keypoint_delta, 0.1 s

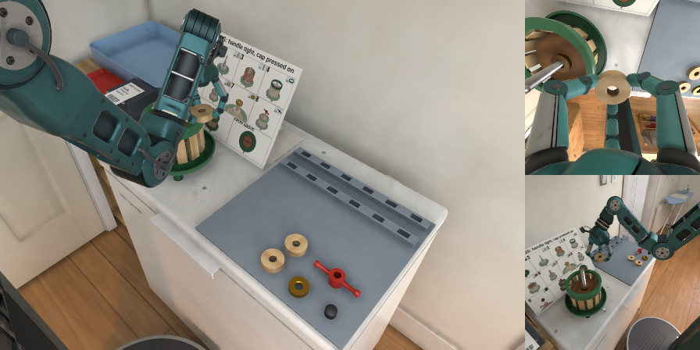R -143 561 779, 0 100 0, 42 0 -91, 46, tips 0 -31 152, 28 16 152, -27 16 152. Base. Camera 789, 1 71 71, 100 -1 0

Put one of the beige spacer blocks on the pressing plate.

R461468534505499488493499515t500510496i488493496m513493495 B500500500
